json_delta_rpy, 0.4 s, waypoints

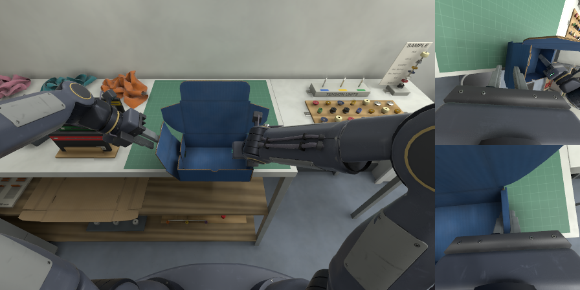R 479 -98 841, 55 0 -83, -1 -100 0, 9. L 454 184 926, 21 -56 -80, 1 -82 58, 26. Base. Head 0 49. Camera 49 1 1378, 66 0 -75, 0 -100 0

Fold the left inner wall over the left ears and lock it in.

{"right": {"position": {"x": 0.0, "y": -1.1, "z": -4.6}, "rotation": {"roll": -0.2, "pitch": -1.1, "yaw": 0.3}, "grip": 0.00}, "left": {"position": {"x": 7.5, "y": -49.2, "z": -26.2}, "rotation": {"roll": 0.1, "pitch": -0.8, "yaw": 0.6}, "grip": 0.57}}
